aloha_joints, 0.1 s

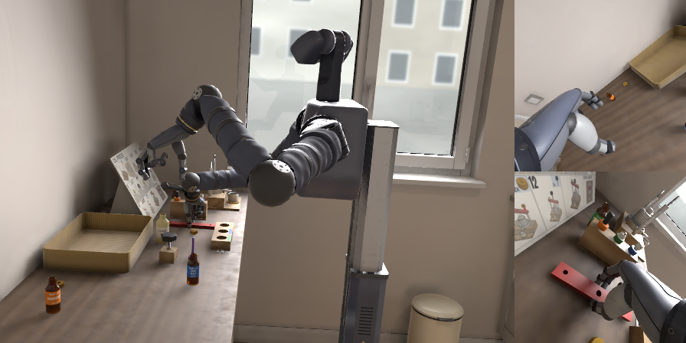R joints 28 37 -38 83 11 -103 112, 513 -402 15, 0 0 -100, -1 -100 0, 25, tips 15 27 124, 24 66 125, 6 67 125, -10 40 62, -21 39 56. L joints 67 69 -41 127 70 -94 49, 469 291 375, 0 0 -100, -100 0 0, 73, tips 15 -3 125, 24 -91 126, 7 -91 125, -10 -40 66, -22 -39 60. Torso joints 829. Base. Camera 197 1540 682, 3 -97 -22, -100 -4 6
[1.164, 1.197, -0.724, 2.214, 1.214, -1.632, 0.856, 0.76, 0.015, -0.003, 0.125, 0.024, -0.091, 0.126, 0.007, -0.091, 0.125, -0.010, -0.040, 0.066, -0.022, -0.039, 0.060, 0.486, 0.642, -0.657, 1.450, 0.189, -1.792, 1.947, 0.26, 0.015, 0.027, 0.124, 0.024, 0.066, 0.125, 0.006, 0.067, 0.125, -0.010, 0.040, 0.062, -0.021, 0.039, 0.056, 0.829, 0.000, 0.000, 0.000]

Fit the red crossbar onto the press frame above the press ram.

[1.164, 1.196, -0.724, 2.214, 1.214, -1.632, 0.856, 0.77, 0.015, -0.002, 0.125, 0.024, -0.091, 0.126, 0.007, -0.091, 0.125, -0.010, -0.040, 0.066, -0.021, -0.039, 0.059, 0.486, 0.642, -0.657, 1.449, 0.190, -1.792, 1.946, 0.10, 0.018, 0.050, 0.116, 0.022, 0.053, 0.121, 0.005, 0.055, 0.121, -0.010, 0.040, 0.059, -0.020, 0.040, 0.054, 0.829, 0.000, 0.000, 0.000]
